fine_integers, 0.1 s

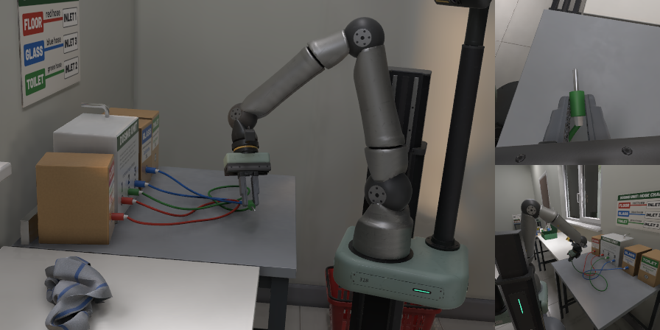R 168 -319 83, 48 30 -82, 53 -85 0, 16. Base. Camera 1587 113 615, -91 -29 -28, -31 95 6
16810,-31874,8303,-27411,-7763,-8579,1622,0,0,0

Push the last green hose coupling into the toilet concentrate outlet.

13139,-35481,8502,-28501,-5186,-8924,0,7,-5,3
